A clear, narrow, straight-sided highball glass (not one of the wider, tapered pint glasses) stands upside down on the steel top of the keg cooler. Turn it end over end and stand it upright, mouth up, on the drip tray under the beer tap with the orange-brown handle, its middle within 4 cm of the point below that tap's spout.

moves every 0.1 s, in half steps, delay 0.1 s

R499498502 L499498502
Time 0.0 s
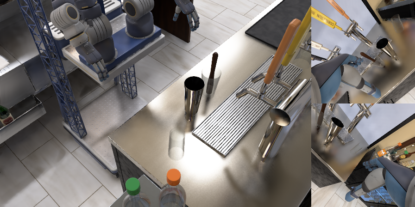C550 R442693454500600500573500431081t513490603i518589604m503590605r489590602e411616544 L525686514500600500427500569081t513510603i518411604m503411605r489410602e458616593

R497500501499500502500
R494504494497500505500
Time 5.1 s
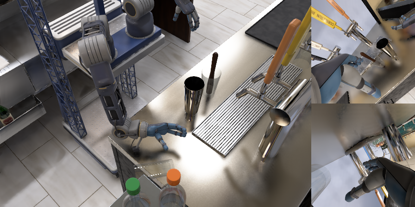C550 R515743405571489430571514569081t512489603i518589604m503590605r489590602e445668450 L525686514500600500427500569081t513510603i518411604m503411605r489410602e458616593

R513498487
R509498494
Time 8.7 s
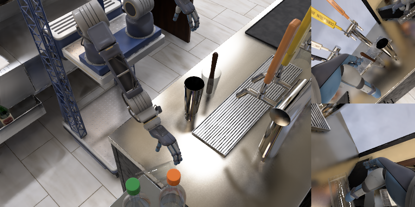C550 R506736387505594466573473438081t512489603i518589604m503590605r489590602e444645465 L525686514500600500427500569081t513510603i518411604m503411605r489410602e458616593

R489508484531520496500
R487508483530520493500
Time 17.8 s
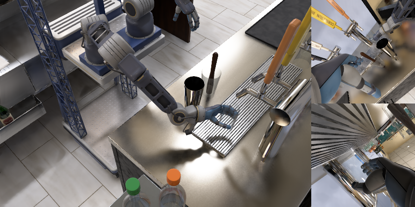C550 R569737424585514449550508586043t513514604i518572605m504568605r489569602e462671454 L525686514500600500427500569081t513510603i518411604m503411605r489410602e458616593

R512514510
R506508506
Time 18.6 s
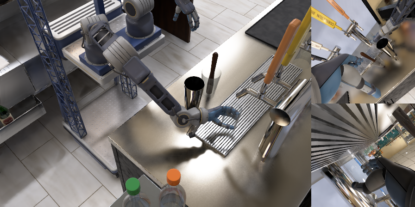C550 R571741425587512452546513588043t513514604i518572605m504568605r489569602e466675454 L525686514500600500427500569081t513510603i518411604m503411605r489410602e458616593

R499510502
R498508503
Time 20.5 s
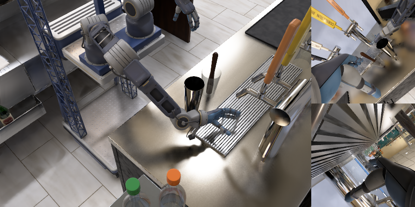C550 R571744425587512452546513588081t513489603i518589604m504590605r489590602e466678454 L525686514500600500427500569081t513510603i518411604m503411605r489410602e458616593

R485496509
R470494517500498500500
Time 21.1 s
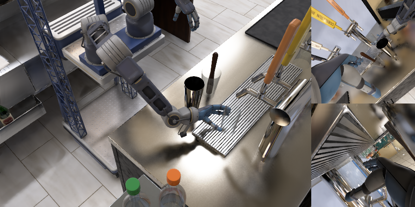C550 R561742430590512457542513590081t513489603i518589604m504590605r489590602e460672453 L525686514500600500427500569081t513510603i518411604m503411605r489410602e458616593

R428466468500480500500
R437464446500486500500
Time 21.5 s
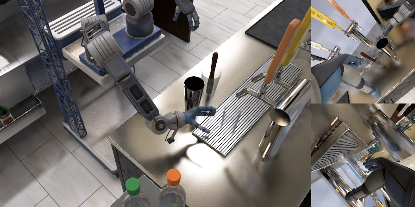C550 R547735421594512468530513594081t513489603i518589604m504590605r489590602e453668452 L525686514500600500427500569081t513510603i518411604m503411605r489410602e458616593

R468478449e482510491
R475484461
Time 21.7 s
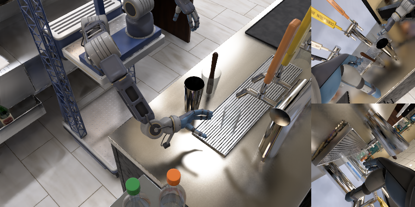C550 R543732415594512468530513595081t513489603i518589604m504590605r489590602e451668452 L525686514500600500427500569081t513510603i518411604m503411605r489410602e458616593

R483490478
hold
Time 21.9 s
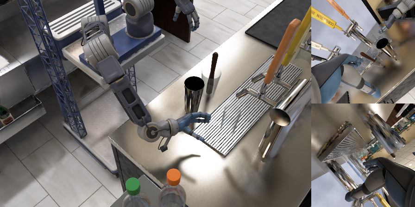C550 R541731411594512468530513595081t513489603i518589604m504590605r489590602e449669451 L525686514500600500427500569081t513510603i518411604m503411605r489410602e458616593

hold
hold
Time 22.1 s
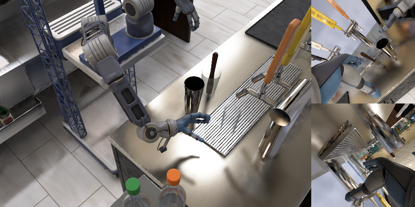C550 R541731411594512468530513595081t513489603i518589604m504590605r489590602e449669451 L525686514500600500427500569081t513510603i518411604m503411605r489410602e458616593

hold
hold
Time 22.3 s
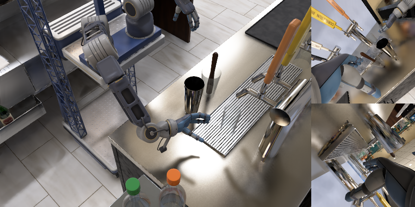C550 R541731411594512468530513594081t513489603i518589604m504590605r489590602e449669451 L525686514500600500427500569081t513510603i518411604m503411605r489410602e458616593

hold
R499498502
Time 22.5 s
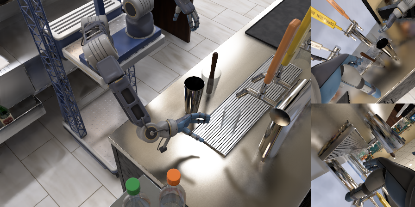C550 R541731411594512468530513594081t513489603i518589604m504590605r489590602e449669451 L525686514500600500427500569081t513510603i518411604m503411605r489410602e458616593

hold
hold
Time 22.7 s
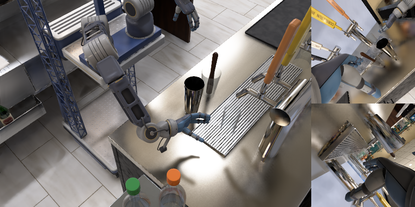C550 R541731411594512468530513594081t513489603i518589604m504590605r489590602e449669451 L525686514500600500427500569081t513510603i518411604m503411605r489410602e458616593

hold
hold
hold
hold
hold
hold
hold
R499498502
done
